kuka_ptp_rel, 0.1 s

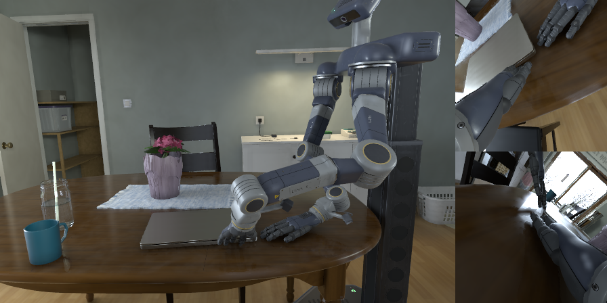R joints -53 29 -55 47 -39 -67 104, 317 243 714, 36 11 -92, 88 28 38, 30, tips 56 104 75, 27 144 96, 4 154 101, -18 145 97, -40 121 87. L joints 63 52 -71 50 79 -80 -98, 465 411 772, -2 13 -99, -24 96 13, 31, tips 55 -104 75, 26 -141 101, 4 -159 94, -17 -145 97, -40 -123 85. Torso joints 611. Camera 477 1101 1198, 4 -98 -18, -100 -4 -3

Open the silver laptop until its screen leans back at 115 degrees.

R: GRIP(29.5)
L: PTP_REL {A1 0.09, A2 -0.27, A3 0.00, A4 -0.49, A5 -0.10, A6 0.25, A7 -0.61}
L: GRIP(29.3)
